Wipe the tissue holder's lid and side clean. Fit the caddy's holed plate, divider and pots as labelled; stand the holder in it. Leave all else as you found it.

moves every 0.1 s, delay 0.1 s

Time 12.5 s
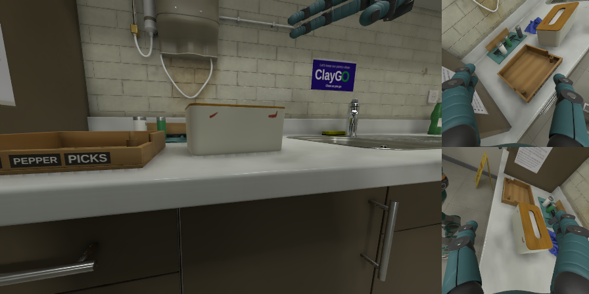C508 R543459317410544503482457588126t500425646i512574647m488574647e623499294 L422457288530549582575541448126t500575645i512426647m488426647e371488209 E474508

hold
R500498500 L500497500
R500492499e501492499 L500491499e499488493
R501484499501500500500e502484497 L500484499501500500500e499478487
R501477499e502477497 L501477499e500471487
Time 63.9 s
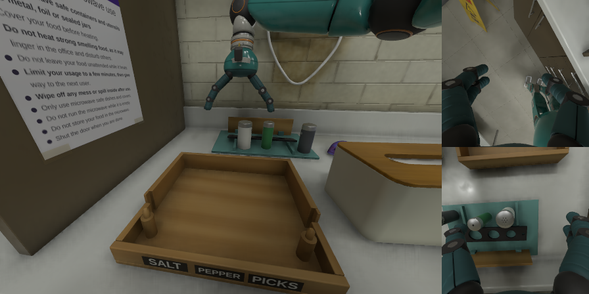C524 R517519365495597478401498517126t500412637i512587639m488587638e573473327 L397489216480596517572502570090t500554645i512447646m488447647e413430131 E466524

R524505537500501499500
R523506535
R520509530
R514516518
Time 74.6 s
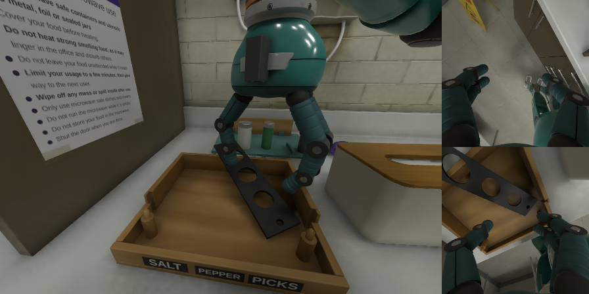C524 R516525296501600498580497440069t500453646i512543647m488537647e584476324 L397490216480596517572502570090t500554645i512447646m488447647e413431131 E466524

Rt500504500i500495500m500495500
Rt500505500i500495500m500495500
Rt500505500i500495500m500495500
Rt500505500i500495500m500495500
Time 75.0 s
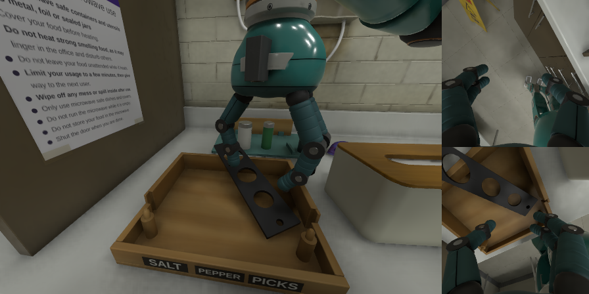C524 R516525296501600498580497440059t500458646i512537647m488532647e584476324 L397490216480596517572502570090t500554645i512447646m488447647e413431131 E466524

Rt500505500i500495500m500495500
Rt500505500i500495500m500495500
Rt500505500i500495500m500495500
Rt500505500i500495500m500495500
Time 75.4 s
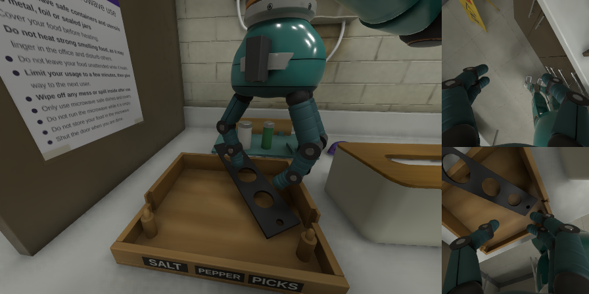C524 R516525296501600498580497440047t500464646i512531647m488526647e584476324 L397490216480596517572502570090t500554645i512447646m488447647e413431131 E466524

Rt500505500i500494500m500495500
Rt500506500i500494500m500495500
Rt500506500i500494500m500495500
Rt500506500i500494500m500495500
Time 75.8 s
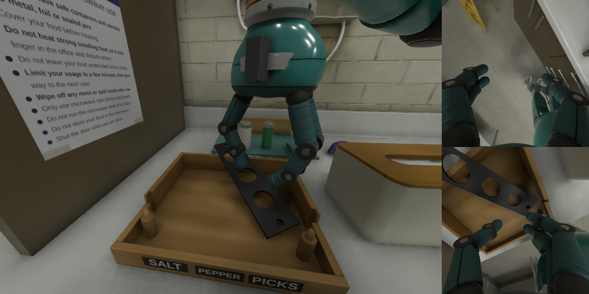C524 R516525296501600498580497440035t500470646i512525647m488520647e584476324 L397490216480596517572502570090t500554645i512447646m488447647e413431131 E466524

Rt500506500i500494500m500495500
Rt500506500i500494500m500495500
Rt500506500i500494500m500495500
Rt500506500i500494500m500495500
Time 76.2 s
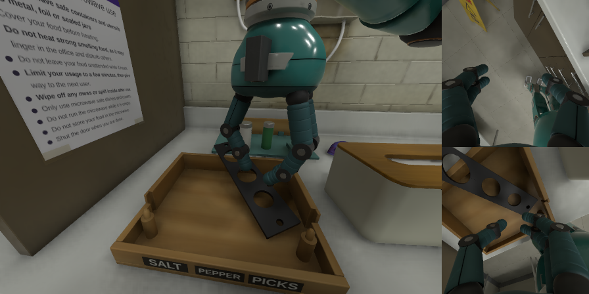C524 R516525296501600498580497440021t500478646i512518647m488515647e584476324 L397490216480596517572502570090t500554645i512447646m488447647e413431131 E466524

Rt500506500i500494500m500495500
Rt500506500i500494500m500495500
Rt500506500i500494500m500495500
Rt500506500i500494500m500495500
